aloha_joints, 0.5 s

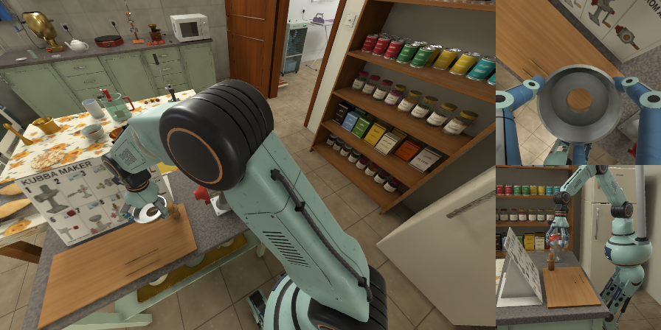R joints -34 31 91 3 44 110, 455 346 178, 7 17 -98, 20 -97 -16, 98, tips 0 -58 147, 49 29 147, -49 29 147. Torso joints 282. Base. Camera 42 173 731, 59 -31 -75, -47 -88 0
[-0.596, 0.535, 1.584, 0.050, 0.763, 1.924, 0.69, 0.000, -0.058, 0.147, 0.049, 0.029, 0.147, -0.049, 0.029, 0.147, 0.282, 0.000, 0.000, 0.000]

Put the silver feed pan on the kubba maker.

[-0.445, 0.328, 1.721, 0.056, 0.841, 1.936, 0.58, 0.000, -0.043, 0.146, 0.032, 0.018, 0.146, -0.033, 0.017, 0.145, 0.282, 0.000, 0.000, 0.000]
